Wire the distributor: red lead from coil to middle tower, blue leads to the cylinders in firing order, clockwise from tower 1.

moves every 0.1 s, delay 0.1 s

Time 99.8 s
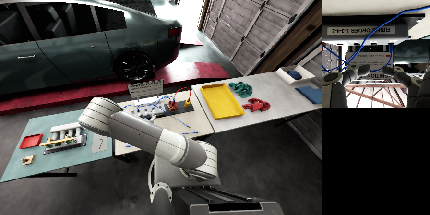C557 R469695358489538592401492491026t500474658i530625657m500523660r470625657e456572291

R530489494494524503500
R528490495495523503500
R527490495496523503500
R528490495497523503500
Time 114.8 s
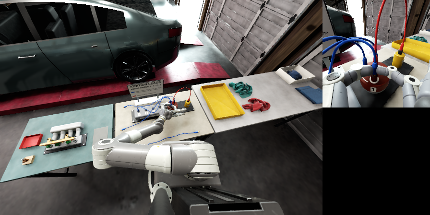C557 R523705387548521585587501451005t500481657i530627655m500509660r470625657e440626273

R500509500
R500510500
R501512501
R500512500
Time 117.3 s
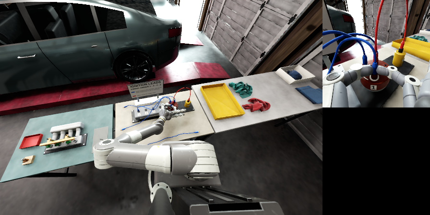C557 R523707387548521585587501451008t500480657i530627655m500511660r470625657e440627273

Rt500495500m500504500
Rt500490502i500499501m500513500
Rt500494501r500501499
R501501500t500499501i500499501m500508500
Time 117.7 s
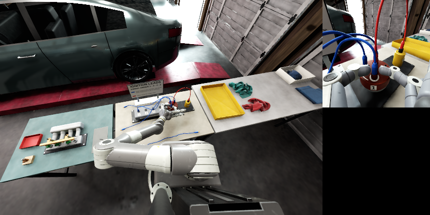C557 R523707387548521585587501451025t500472658i530626656m500521660r470623659e440627273

Rt500502500i500499501
R500501500r500503497
hold
hold
hold
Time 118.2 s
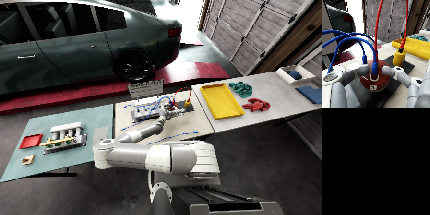C557 R523707387548521585587501451026t500474658i530625657m500524660r470623659e440627273

R498496495
R495492489
R490489481
R486489474
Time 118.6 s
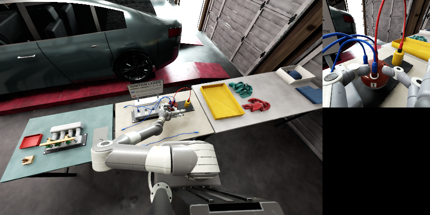C557 R521704382548521585587501451026t500474658i530625657m500524660r470622659e440623268

R481491468499500499500
R478493464497499498500
R476495466493497496500
R474496470489495493500
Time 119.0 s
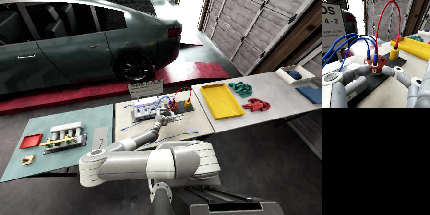C557 R511701367546524585588496454026t500474658i530625657m500524660r470622659e440609257

R475497475486494491500
R475497479484492491500
R476497481483491492500
R476498481483490492500
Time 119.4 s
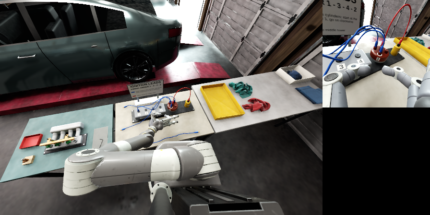C557 R500700357540538583591474468026t500474658i530625657m500524660r470622659e445589256

R477498481484489493500
R476498481484488494500
R476498481484488495500
R477497482484488495500
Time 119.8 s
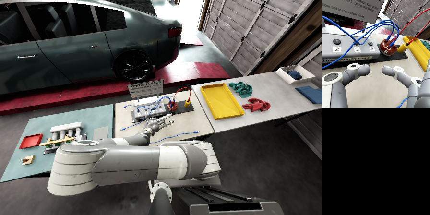C557 R489699348530555578591460492026t500474658i530625657m500524660r470622659e453571258

R477497482485488496500
R477498483485487497500
R477498482485486497500
R477499482486486498500
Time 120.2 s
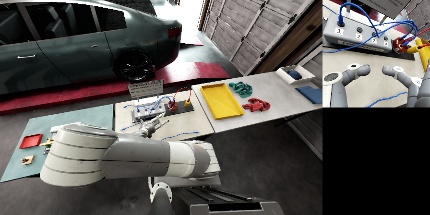C557 R478698340519570569587456520026t500474658i530625657m500524660r470622659e463556263

R475500481485484499500
R473501480485482499500
R473503480485482499500
R473505479486482499500
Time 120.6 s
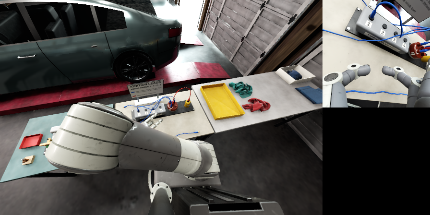C557 R466699331505583555577462551026t500474658i530625657m500524660r470622659e472547268

R474505481487482500500
R477505483489483501500
R479504485490485501500
R480504486491486501500
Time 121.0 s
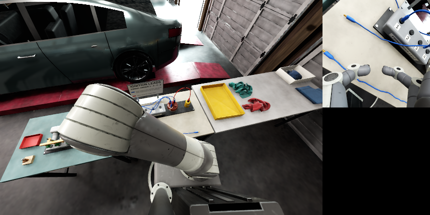C557 R456702323493591540560472575026t500474658i530625657m500524660r470622659e476543273

R481504486492485501500
R481505486493485502500
R480504485493484502500
R478504485493483502500
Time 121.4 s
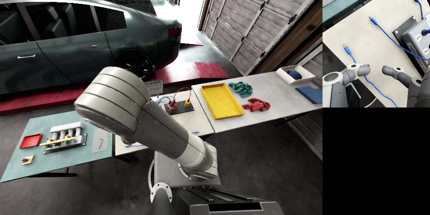C557 R447704316483595527541481589026t500474658i530625657m500524660r470622659e479543283

R477505484494482503500
R476506483494481503500
R475507482494480504500
R475510481495480504500
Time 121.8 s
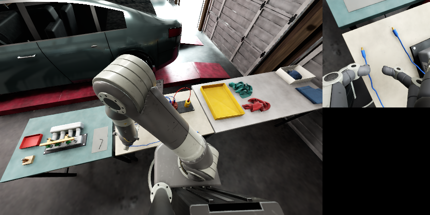C557 R436707308474596513514490599026t500474658i530625657m500524660r470622659e481545296

R479516485497484503500
R486521489498489503500
R493522494498495502500
R498519499
